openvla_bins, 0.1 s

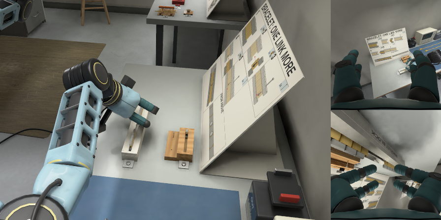R -60 6 793, 42 30 86, -76 -41 51, 30, tips 19 -24 110, 19 23 109, -19 23 109, -19 -23 109. L -175 -399 748, 88 47 -9, -41 65 -64, 112, tips 19 66 131, 19 -66 131, -19 -66 131, -19 66 131. Base. Camera 527, 3 -80 -60

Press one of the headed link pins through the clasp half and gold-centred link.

129 129 127 118 121 133 66 128 129 128 128 128 128 128 128 128 128 128 128 128 128 128 128 128 128 255 128 128 128 128 128 128 128 128 128 128 128 128 128 128 128
